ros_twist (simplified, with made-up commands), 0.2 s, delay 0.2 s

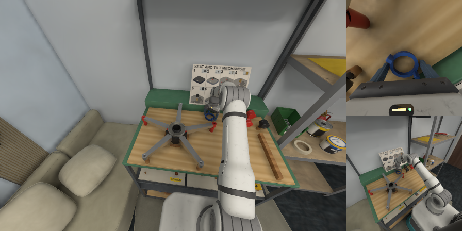R 749 -29 33, 0 0 -100, 57 82 0, 86. Base. Camera 5 161 737, 71 10 -70, 14 -99 0

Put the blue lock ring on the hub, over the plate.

twist: {linear: {x: 0.000, y: 0.000, z: 0.000}, angular: {x: 0.00, y: 0.00, z: 0.00}}
gripper: {position: 0.036}
cmd_vel: {linear: {x: 0.000, y: 0.000}, angular: {z: 0.00}}
